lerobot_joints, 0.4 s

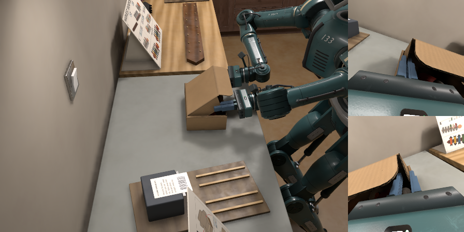R joints 74 33 -112 124 -19 -99 114, 491 -112 95, 99 -6 -12, -7 -99 -10, 20. L joints 89 20 -128 123 -6 -106 130, 485 86 98, 99 5 -10, 6 -99 8, 2. Torso joints 342. Base. Camera 606 1173 927, 3 -78 -62, -100 0 -5
{"right_j1.pos": 74.4, "right_j2.pos": 33.4, "right_j3.pos": -112.4, "right_j4.pos": 124.3, "right_j5.pos": -19.3, "right_j6.pos": -98.5, "right_j7.pos": 114.2, "right_grip.pos": 18, "left_j1.pos": 89.5, "left_j2.pos": 19.6, "left_j3.pos": -128.3, "left_j4.pos": 122.5, "left_j5.pos": -6.0, "left_j6.pos": -106.1, "left_j7.pos": 129.8, "left_grip.pos": 2, "t1.pos": 342.2, "forward.pos": 0.0, "left.pos": 0.0, "turn_left.pos": 0.0}

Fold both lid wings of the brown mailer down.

{"right_j1.pos": 75.1, "right_j2.pos": 35.7, "right_j3.pos": -114.4, "right_j4.pos": 131.3, "right_j5.pos": -19.4, "right_j6.pos": -101.2, "right_j7.pos": 112.0, "right_grip.pos": 18, "left_j1.pos": 89.4, "left_j2.pos": 19.6, "left_j3.pos": -128.3, "left_j4.pos": 122.3, "left_j5.pos": -6.0, "left_j6.pos": -105.9, "left_j7.pos": 129.8, "left_grip.pos": 0, "t1.pos": 342.6, "forward.pos": -0.1, "left.pos": -0.1, "turn_left.pos": 0.0}
